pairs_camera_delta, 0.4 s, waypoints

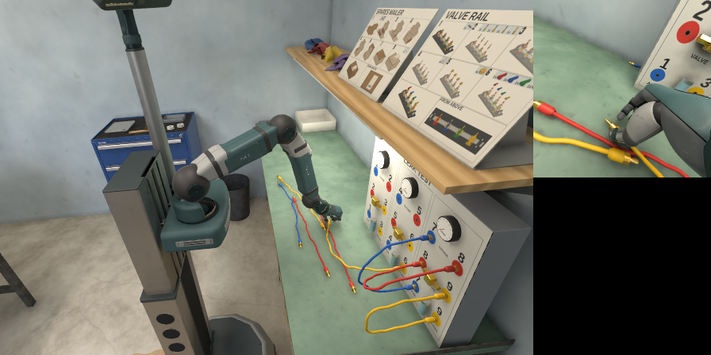R 300 198 1352, 3 63 78, 100 -8 2, 10, tips 15 29 124, 15 64 126, 6 43 75. Base. Camera 909, -6 -85 -52

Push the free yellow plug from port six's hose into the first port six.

position x=+2 y=+5 z=-9 rotation rx=+0.3 ry=-0.1 rz=-0.1 grip=-1 thumb thumb_x=+0 thumb_y=+1 thumb_z=+1 index index_x=+0 index_y=+0 index_z=+0 middle middle_x=+0 middle_y=+0 middle_z=+0 | base forward=+0 left=+0 turn_left=+0.0
